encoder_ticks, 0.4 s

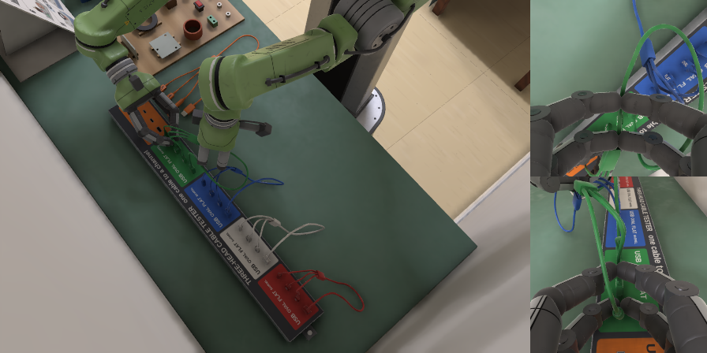R joints 11 12 39 26 96 -100 20, 598 -72 61, 19 88 -44, 97 -22 -2, 0, tips 18 -7 147, 18 5 147, -18 9 146, -18 -7 147. L joints -16 11 50 47 138 130 -1, 574 35 115, 5 -10 -99, 87 48 0, 0, tips 18 8 131, 18 -5 131, -18 -6 131, -18 7 131. Torso joints 735. Base. Camera 856 308 980, -32 -17 -93, -61 79 6
2179,2184,2491,2341,3137,908,2280,0,18,-7,147,18,5,147,-18,9,146,-18,-7,147,1866,2172,2620,2581,3616,3528,2039,0,18,8,131,18,-5,131,-18,-6,131,-18,7,131,735,0,0,2048

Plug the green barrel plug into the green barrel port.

2179,2185,2491,2340,3137,907,2279,0,18,28,121,18,-41,105,-18,-38,107,-18,42,105,1866,2173,2620,2580,3616,3528,2040,0,18,-6,120,18,17,115,-18,16,115,-18,-14,116,735,0,0,2048
